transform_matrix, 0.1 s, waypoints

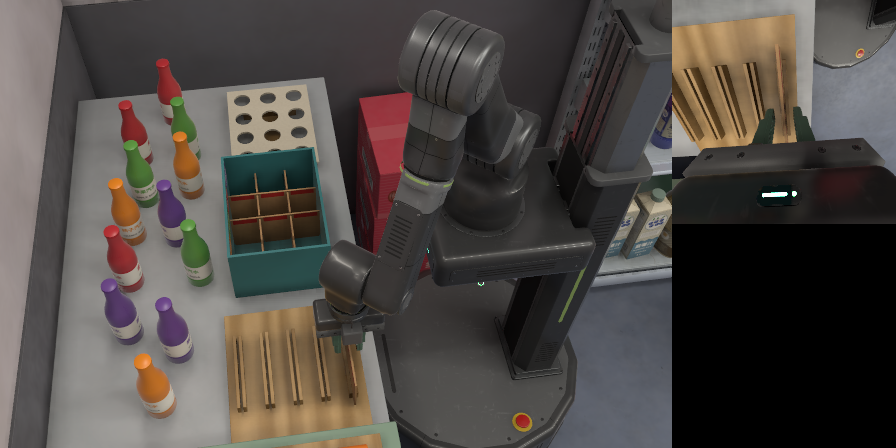R 352 245 66, 0 0 -100, -100 -1 0, 26. Base. Camera 453 873 1238, -8 -60 -79, -99 14 0
matrix: 0.007 -1.000 0.000 0.352 -1.000 -0.007 0.001 0.245 -0.001 0.000 -1.000 0.066; gripper: 0.026
base: 0.000 0.000 0.000

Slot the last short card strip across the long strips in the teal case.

matrix: 0.007 -1.000 0.000 0.351 -1.000 -0.007 0.003 0.245 -0.003 0.000 -1.000 0.066; gripper: 0.000
